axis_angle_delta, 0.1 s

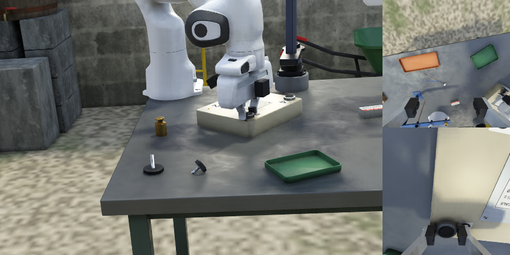R 398 -65 57, 0 0 -100, -93 36 0, 31. L 623 293 300, 0 0 -100, 0 -100 0, 80. Camera 1753 177 504, -91 -26 -33, -25 97 -8

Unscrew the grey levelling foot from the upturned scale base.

right position: 0.0 0.0 0.0; rotation: 0.00 0.00 1.00 0.5; gripper: 4.4
